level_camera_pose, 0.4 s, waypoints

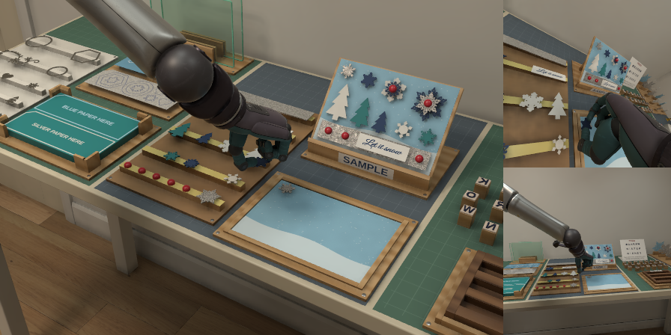R 7 600 848, 4 100 2, 89 -5 46, 6, tips 18 31 106, 18 61 108, 7 43 67, -10 41 59, -21 40 54. Base. Camera 644, -1 58 81, 100 2 0
R502650462504600502589495546006t500500500i500500500m500500500r500500500l500500500 B500500500

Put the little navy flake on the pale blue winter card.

R520656453505600502589495546004t500501499i500497499m500501499l500500499
